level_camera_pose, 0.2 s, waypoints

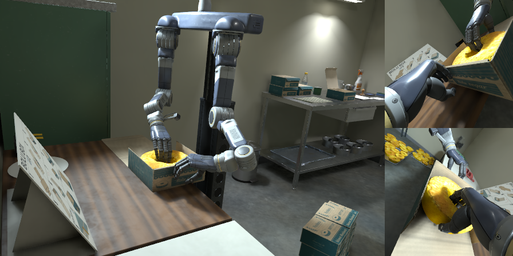R -75 495 1163, 9 97 -24, 35 -25 -90, 60, tips 16 6 125, 21 82 126, 4 79 125, -12 77 122, -26 79 108. L 6 488 982, -54 84 9, 83 55 -13, 26, tips 15 -27 125, 21 -68 125, 3 -67 125, -13 -68 121, -27 -70 109. Base. Camera 1358, 2 29 96, 100 -8 0
R481624541509597476535475410060t500500500i500500500m500500500r500500500l500500500 L501622495446584509583555487026t500500500i500500500m500500500r500500500l500500500 B500500500

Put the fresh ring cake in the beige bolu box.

R481624541509597477535476410062t499500500i500505500m500507500r499508500l498505501 L501622496446584509583555487026i500499500
